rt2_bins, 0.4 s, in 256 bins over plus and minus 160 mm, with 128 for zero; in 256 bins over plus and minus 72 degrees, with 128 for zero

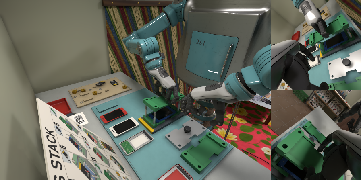R 381 2 106, 0 0 -100, 1 100 0, 28, tips 16 18 107, 16 77 108, 6 45 63. L 414 171 151, 0 0 -100, -33 94 0, 40, tips 15 -9 116, 15 -84 117, 6 -43 74. Base. Camera 752 323 443, -49 -70 -52, -82 57 0

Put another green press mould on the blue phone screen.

0 128 127 123 128 131 129 221 128 128 128 128 128 128 128 128 128 128 128 128 128 128 128 149 128 128 128 128 128 128 128 128 128 128 128 128
